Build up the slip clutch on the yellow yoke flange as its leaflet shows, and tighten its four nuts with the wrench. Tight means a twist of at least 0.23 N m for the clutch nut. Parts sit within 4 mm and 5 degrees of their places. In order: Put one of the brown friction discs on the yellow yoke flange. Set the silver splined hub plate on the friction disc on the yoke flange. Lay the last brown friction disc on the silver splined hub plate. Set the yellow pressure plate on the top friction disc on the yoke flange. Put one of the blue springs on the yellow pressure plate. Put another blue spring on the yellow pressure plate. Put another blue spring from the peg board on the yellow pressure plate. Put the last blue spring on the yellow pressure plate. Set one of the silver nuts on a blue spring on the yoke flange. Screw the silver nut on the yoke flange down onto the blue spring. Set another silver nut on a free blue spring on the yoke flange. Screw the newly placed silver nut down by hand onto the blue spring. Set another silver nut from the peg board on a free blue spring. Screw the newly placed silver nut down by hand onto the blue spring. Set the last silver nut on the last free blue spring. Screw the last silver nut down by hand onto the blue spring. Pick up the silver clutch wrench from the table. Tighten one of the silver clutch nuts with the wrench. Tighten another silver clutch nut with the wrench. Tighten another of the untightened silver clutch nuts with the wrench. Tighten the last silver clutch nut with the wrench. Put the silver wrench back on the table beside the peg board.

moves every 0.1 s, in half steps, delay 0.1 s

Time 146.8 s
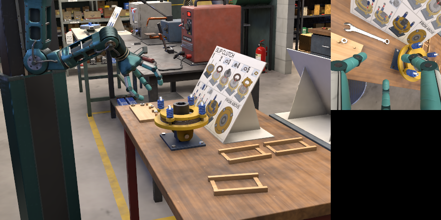C517 R482593630557582494510486402085t500443653i541524652m458524653e388561618

R477518567512514516500t500508500i490494487m510494487
R477518567511512514500t500510498i490494488m510494488
R477518567509512516500t500512492i490494492m510494492
R477518567509512516500t500512489i491495496m509495496
R479518566509514516500t500512487
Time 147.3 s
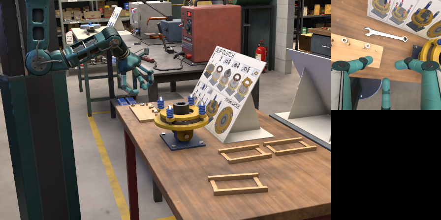C517 R476598648544590495499495400049t500459648i525514637m475515637e389561614

R480518567509514516500t500511491
R479522568509514516500t500509495m502499500
R477522567509514516500t500507498
R476522565508514517500t500505499
R479522566508516517500t500496501i494497497m505497497
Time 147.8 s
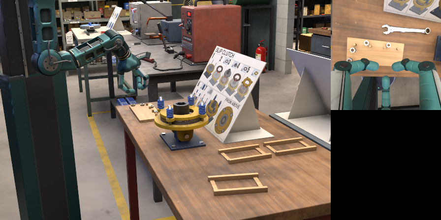C517 R470604666530595497485502401032t500474637i521512636m480512636e395562614

R479526566506516518500t500502500i499500500m501500500
R479528566506516518500t500502500
R479530566506516518500
R479532563506518518500m498501501
R482536556504518519500
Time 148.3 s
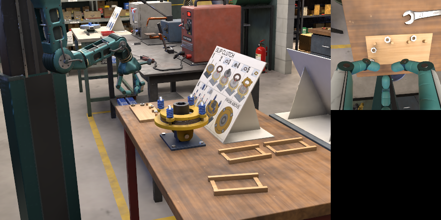C517 R464612684513599498469502405029t500477637i519511636m481511636e404562621

R485538546504516519500
R490532530504514515500
R497522512502508509500
R500512503502504503500
hold
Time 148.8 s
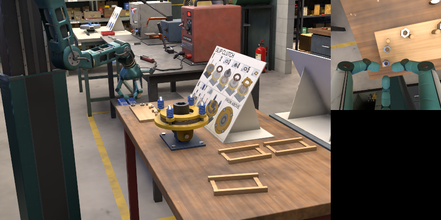C517 R461620693500600500458500409030t500477637i520511636m480512637e410561628

R499502498500500500500
R500500500
hold
hold
R500516500
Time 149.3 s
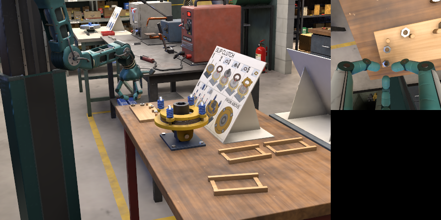C517 R461621693500600500458500409030t500477637i520511636m480512637e410561628

R500530500
R500532500
R500526500
R500518500
R502510499
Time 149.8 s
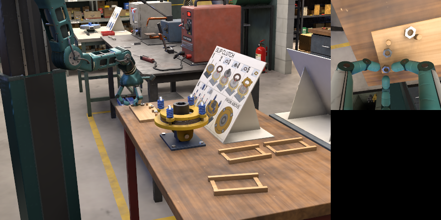C517 R461628693500600500458500409030t500477637i520511636m480512637e410561628

hold
R500500500
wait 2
Rt500503500i498499501m503498500
Rt500505500i496498501m505497500
Rt500505500i496498500
Rt500504500i495497500m505497500
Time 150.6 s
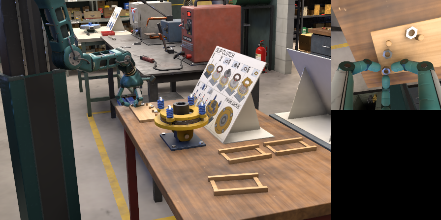C517 R461628693500600500458500409025t500479637i518511637m482510637e410561629

Rt500504500i495497500m505497500
Rt500504500m505497500
Rt500504500i495497500m505497500
Rt500500499i498499498m502499498
Rt500502497i495497495m505497495
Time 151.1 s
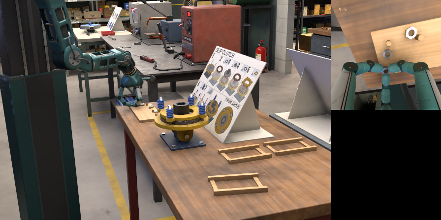C517 R461628693500600500458500409014t500484637i513508638m487507638e410561629

Ri494497495
Ri495497496
R500500500
hold
hold
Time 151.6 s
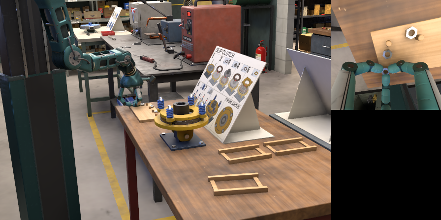C517 R461628693500600500458500409013t500484636i513507636m488507636e410561628

R500494500
R502486499502498499500
R502468493505498496500
R506454485508498494500
R519446461515498484500
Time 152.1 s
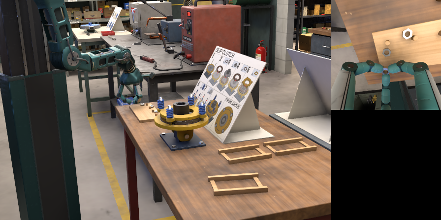C517 R462623692502600503459503409013t500484636i513507636m488507636e409561627

R532448436522498476500
R541454422522498473500
R546460418517498472500
R548464417510498473500
R549464416505498474500
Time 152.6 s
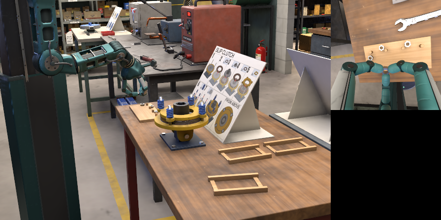C517 R472610675524595520464527411013t500484636i513507636m488507636e396562615

R551466415501500474500
R553468413495500476500
R555468409490500480500
R556468408488502481500
R558470407485502486500
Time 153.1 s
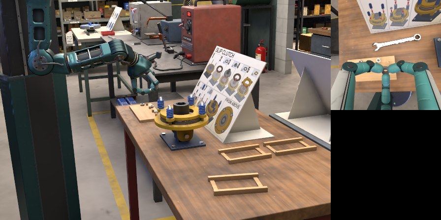C517 R486601651543588518471532410013t500484636i513507636m488507636e391561616

R558470407484502492500
R558472407482502496500
R558474407481502502500
R559474406483502508500
R561476405484500512500
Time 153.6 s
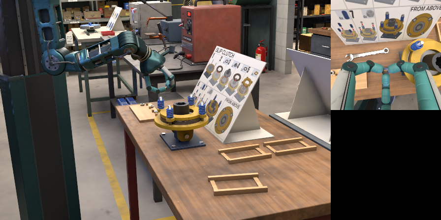C517 R502593625548588505472520406013t500484636i513507636m488507636e404562617

R561476405486500515500
R559478406490500520500
R559482409492500526500
R557486413494498529500
R553490418498498531500
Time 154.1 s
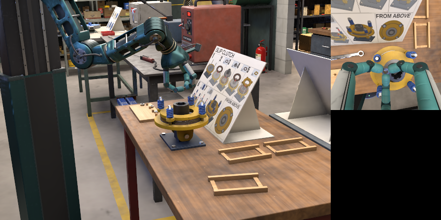C517 R517588599530595496470506405013t500484636i513507636m488507636e432555606

R548496424501498532500
R541504437503498530500
R531510452505498526500
R517514472503498518500
R504514489503498510500
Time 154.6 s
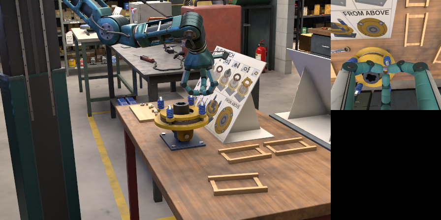C517 R528589581504600500472501404013t500484636i513507636m488507636e458534592

R500510497
Ri496496497m504497497
Ri496496497m504497497
Ri496496497m504497497
Ri496496497m504496497
Ri496496497m504496497
Ri496496497m504496497
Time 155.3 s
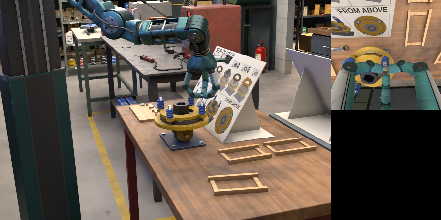C517 R528590581501600500473501404013t500484636i513507636m488507636e462529590

Ri496496497m504496497
R500502500i496496497m504496497
R500506500498500501500i496496497m504496497
R498512501i496496497m504496497
R498518501500500503500i496496497m504496497
R498520501i496496497m504496497
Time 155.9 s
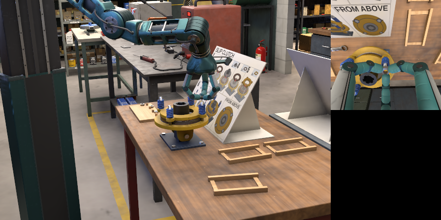C517 R527592581500600500473500404013t500484636i513507636m488507636e462529590

R500514500i496496497m504496497
R500510500i496496497m504496497
R500504500i496496497m504496497
Ri496496497m504496497
Ri496496497m504496497
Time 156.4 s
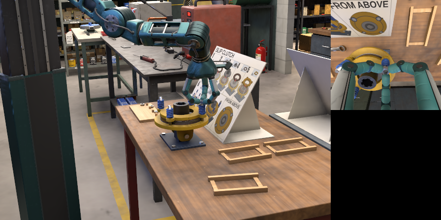C517 R527595581500600500473500404013t500484636i513507636m488507636e463528590

Ri496496497m504496497
R501502502500506500500i496496497m504496497
R501504502500536500500i496496497m504496497
R500506500500566500500i496496497m504496497
R498506501500580500500i497496498m504496497
R500504503500584500500i497496498m504496498
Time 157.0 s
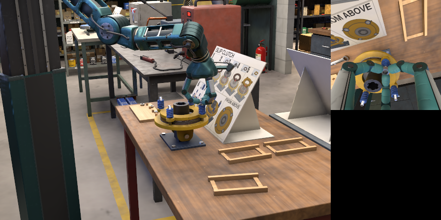C517 R527595581499600500443500418013t500484635i512507635m488507636e459534592

R500504503500584500500i497496498m504496498
R500504503499584498500i497496498m503496498
R500504503497584500500i497496497m504496497
R501504502498578501500i497496497m503496497
R501504502500550500500i497496498m503496498
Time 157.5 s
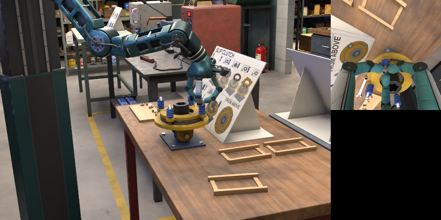C517 R527596581499600500402499481013t500484635i512507635m488507635e449544599

Ri497496498m503496498
Ri497496498m503496498
Ri497496498m503496498
R500500500i497496498m503496498
Ri497496498m503496498
Ri497496498m503496498
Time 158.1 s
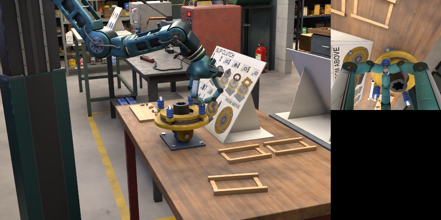C517 R527595581500600500400500496013t500484635i513507636m488507636e448546601

Ri497496498m503496498
R500500500i497496498m503496498
Rt500503499i497496498m503496498
Ri497496498m503496498
Ri497496498m503496498
Ri497496498m503496498
Rt500501499i498498499m502498499
Rt500499500i500500499m501500500
Ri501501500m499500500
Rt500498500i502501500m498501500
Rt500498500i502501500m498501500
Rt500497500i502501500m498501500
Rt500499500i502501500m497501500
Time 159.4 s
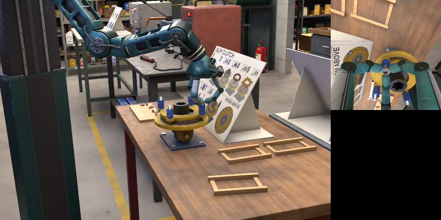C517 R527595581499600500400499496017t500482636i514508636m486508636e448546601

Rt500499500i502501500
R500492500
R500482500
R503482500
R503490500
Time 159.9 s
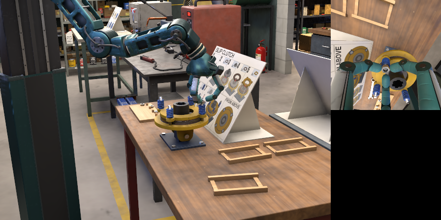C517 R527593581499600500400499496022t500480636i517510636m483510636e448546601

R500496500
hold
hold
R500500500500494500500t500501500
R500500500500454500500t500505500i496498500m504498500
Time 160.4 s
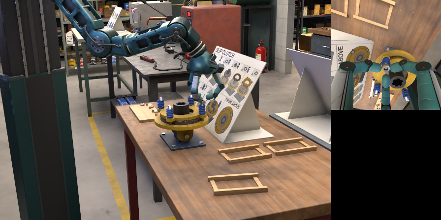C517 R528592581499600500400499495022t500480636i517510636m483510636e449545601

R499500498500412500500
R500500497500392500500i496498500m504498500
R502500499501390502500t500499501i499500500m501500500
R502498499503390500500t500503498i495497496m505497496
R500500500503398500500t500501500i498499500m502499500
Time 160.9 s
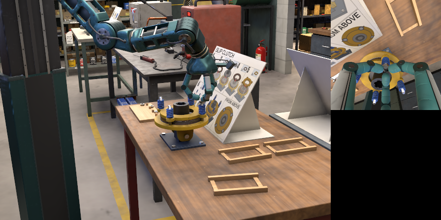C517 R527592581499600499438499422014t500484636i513508636m487507636e455538594

R501512502502436499500t500502499i496498498m504498498
R501522502502484499500t500507496i491495494m509495494
R499518498500542500500t500500501i499500500m501500500
R497514500498588501500t500502500i497498499m503498499
R496512498500610503500t500503499i494497497m506497497
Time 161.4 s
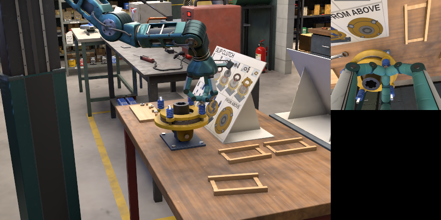C517 R528594581500600500452500412001t500490632i507504632m493504632e461531591

R497514500501614502500t500503500i495497498m505497498
R497514500500614500500t500502500m504498499
R496510501500606500500t500500501i497498500m502499500
R496500501500566500500t500499502i499499501m500500501
R497492502500526500500t500499502i500500501m499500502
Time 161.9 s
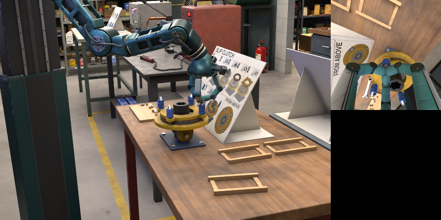C517 R528594581499600500400499491000t500491633i507504633m493504632e449544600

R498490501t500499502i501501501m499501502
R500492500t500497502i504502502m496502503
hold
hold
hold
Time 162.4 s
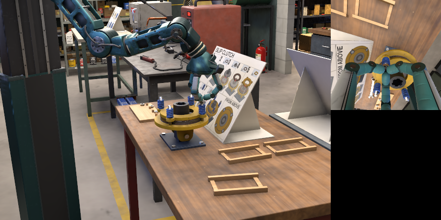C517 R527592581499600500400499496007t500488636i510506636m490506636e449545601

hold
hold
R502500499499492498500
R502500499499454498500
R499500498500412500500
R499498498500394500500
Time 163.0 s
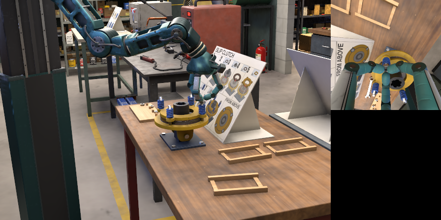C517 R528593581500600499402500482009t500487636i511506636m489506636e449545600

R502498499502390499500
R503500498503388500500
R502502499501396502500
R501510502500436500500
R501520502502486499500
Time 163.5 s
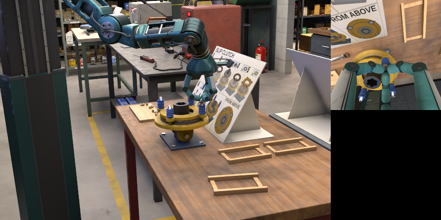C517 R528593581500600500463499407009t500487636i511506636m489506636e461531591

R497520500500544500500
R497518500500588503500t500499502
R498518501501608502500i501501502
R500518500500614500500m498501503
R498518501500614500500t500498503i502501503
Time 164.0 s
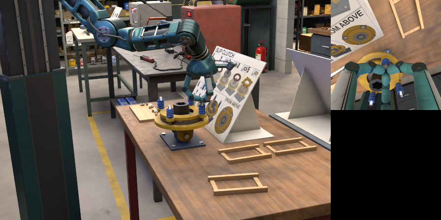C517 R528594581500600500427500431007t500489634i510506635m490506635e455538594

R501514502500606500500t500497504
R501504502500568500500m498501504
R501496502500526500500t500497504i502501504
R501494502i502501503m498501503
hold
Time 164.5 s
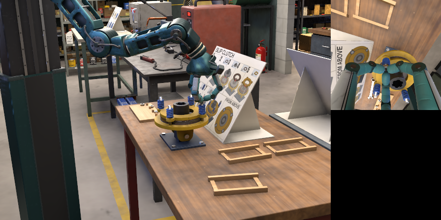C517 R528593581500600500400500495009t500487637i511506637m489506637e449545601

Rm500500499
Rt500501499i501500500
R500498500t500501498i500500499
Ri499500498m500500499
hold
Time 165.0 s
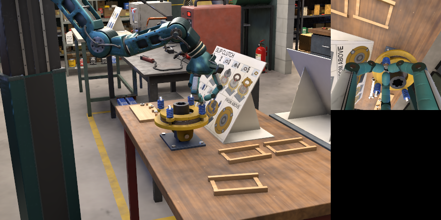C517 R528593581500600500400500496011t500487638i512507638m489507637e448545601

hold
R499500498500454500500
R499500498500408500500
R502500499500390500500
R502500499500388500500
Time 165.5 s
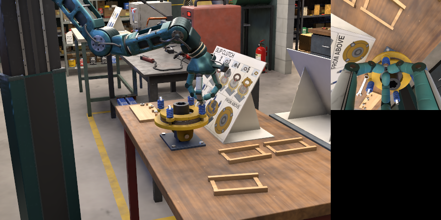C517 R527593581499600499407499464010t500487637i511507637m489507637e450543598

R502498499503390500500
R502500499503398500500
R501512502502434499500
R500522500502484499500
R497520500500544500500
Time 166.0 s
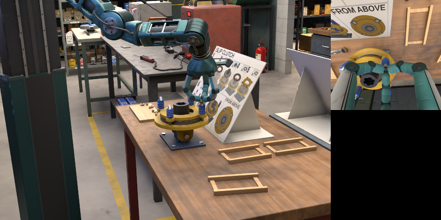C517 R528593581500600500471500404009t500488636i511506636m489506636e462529590

R497518500500590503500
R497518500500608503500m500500502
R498518501501614502500i501501502
R498518501500614500500t500498503
R498516501500606500500i502501503m499501503
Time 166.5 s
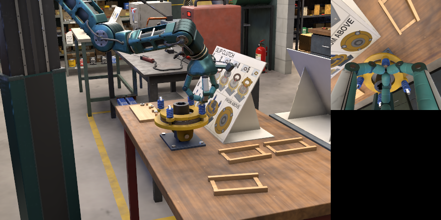C517 R528594581500600500415500448007t500488635i510506635m489506635e452541596

R500504503500568500500
R501494502500520500500t500498504m498501504
R501494502500460500500t500498503i502501503
R500496500500414500500i501500501
R499498498500394500500i500500499m500500499
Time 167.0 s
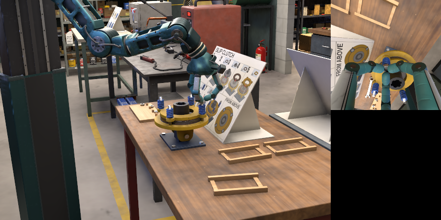C517 R528593581499600500402499482010t500487638i512507638m488507638e449545600

R500498497500388497500t500501499
R502500499502388499500t500502498i499500499
R502502499500396500500t500502497m500500499
R502512499500436500500
R500520500502486499500
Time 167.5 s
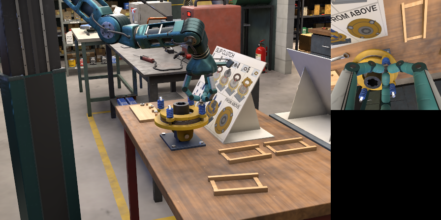C517 R528593581500600499463499407010t500487637i511507637m489507637e461531591

R497520500500544500500
R497518500500588503500
R497518500501608502500t500499502
R498518501501614502500i502501502
R498518501500614500500t500498503i502501503m499501503
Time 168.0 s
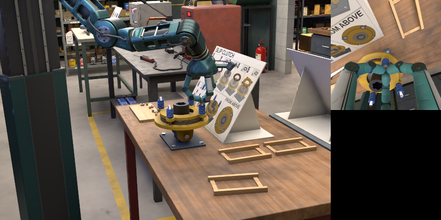C517 R528594581500600500428500431007t500488635i510506635m489506635e455538594

R500516503500606500500
R500504503500568500500t500498504i503502504m499501504
R500496503t500497504
R501494502
hold
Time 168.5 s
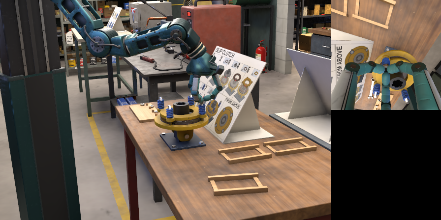C517 R527593581499600500400499495009t500487637i511506637m489506637e449545601

R500498500i501500500
Rt500501499i500500499m500500499
Rt500501498i499499498m500500498
hold
Rt500501499m500500499
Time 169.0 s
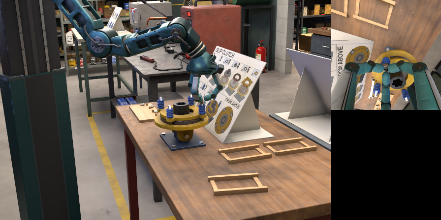C517 R528593581500600500400500496011t500486638i512507637m489506637e448545601

hold
R500500500500494500500
R498500501500456500500
R499500498500412500500
R500498497500392500500
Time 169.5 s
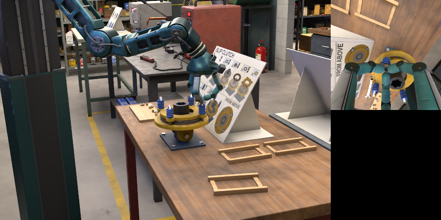C517 R527593581499600500402499482009t500487637i512507637m489506636e449545600

R503498498502390499500
R502500499502390499500
R500502500500396500500
R501512502501434502500
R501520502503484500500
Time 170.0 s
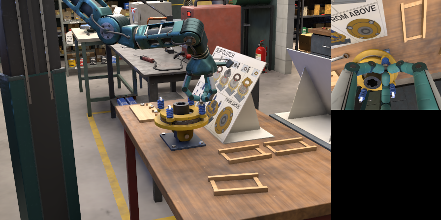C517 R527593581500600499463499407009t500487637i512507637m489506636e460532591

R499520498500544500500
R499518498498590501500
R497518500500610503500t500498502
R498518501501614502500i501501502m499500502
R498518501500614500500t500498503i501501503m499501503
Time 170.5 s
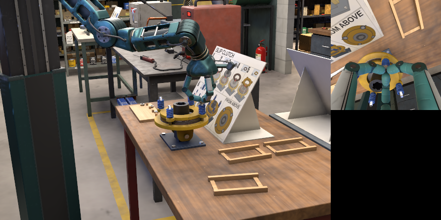C517 R528594581500600500427500431007t500489635i510506635m489506635e455538594

R498514501500606500500
R500504503500568500500t500497504
R501494502500518500500i502501503m498501503
R501494502500460500500t500497503
R500496500499414498500
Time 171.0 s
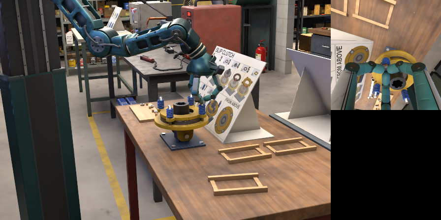C517 R528593581499600500400499493009t500487637i511506637m489506637e449545601

R499498498499394498500t500499500i500500499m500500499
R500498497502388499500t500501499
R503498498502388499500t500502498m501500499
R503502498502396499500
R502512499500436500500
